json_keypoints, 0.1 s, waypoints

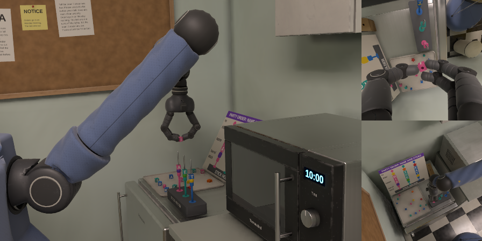R 554 -580 229, 2 4 -100, -14 99 4, 7, tips 0 -17 158, 15 16 160, -15 9 159. Base. Camera -1040 -617 597, 98 2 -18, 1 -100 -5
{"arm": {"points": [551.2, -585.1, 349.0, 555.9, -593.5, 228.7, 552.1, -567.0, 229.7], "thumb": [0.0, -16.9, 158.4], "index": [15.2, 15.7, 159.8], "middle": [-15.2, 9.1, 159.1]}, "base": [0.0, 0.0, 0.000]}

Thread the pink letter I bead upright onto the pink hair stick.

{"arm": {"points": [519.2, -577.0, 350.1, 520.1, -582.5, 229.6, 521.4, -559.6, 230.8], "thumb": [0.0, -14.5, 157.1], "index": [15.2, 13.1, 158.7], "middle": [-15.2, 9.4, 159.2]}, "base": [0.1, 0.0, 0.001]}
